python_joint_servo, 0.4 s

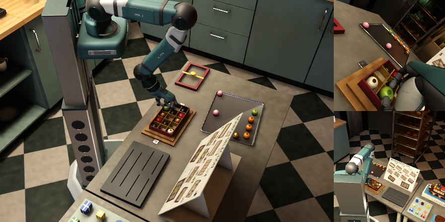R joints 22 80 136 -73 0, 324 -88 47, 0 0 -100, 93 -37 0, 11, tips 18 28 107, 18 65 108, 7 44 66. Torso joints 860. Base. Camera 228 -1265 1231, 6 70 -71, 100 -6 2
arm.servo_j([0.377, 1.399, 2.368, -1.275, 0.002])
arm.gripper.move(0.011)
arm.move_thumb(0.018, 0.028, 0.107)
arm.move_index(0.018, 0.065, 0.108)
arm.move_middle(0.007, 0.044, 0.066)
torso.move(0.860)
base.move(0.000, 0.000, 0.000)

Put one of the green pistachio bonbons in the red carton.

arm.servo_j([0.374, 1.406, 2.360, -1.275, -0.002])
arm.gripper.move(0.000)
arm.move_thumb(0.018, 0.031, 0.106)
arm.move_index(0.018, 0.061, 0.106)
arm.move_middle(0.007, 0.044, 0.067)
